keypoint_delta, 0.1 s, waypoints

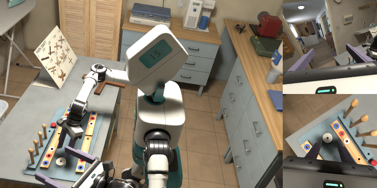R -248 1069 864, -25 94 -23, -67 0 74, 61. L -191 745 550, -90 7 44, 44 10 89, 128. Base. Camera 1151, 8 61 79, 99 -13 0

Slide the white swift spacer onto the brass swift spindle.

R496514483501500500500500499 L500500500501499500500499500 B500500500
